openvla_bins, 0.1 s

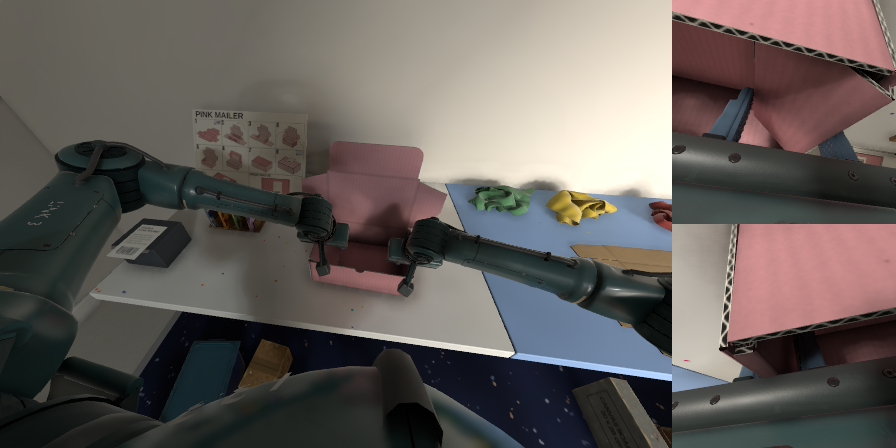R 182 97 590, 9 33 94, -98 -13 14, 24. L -17 50 602, 11 30 95, -98 -12 15, 62. Base. Head 13 42. Camera 493, 0 -74 -67

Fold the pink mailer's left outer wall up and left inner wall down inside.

128 128 128 128 128 128 55 128 128 129 128 128 128 143 128 128 128 128 128
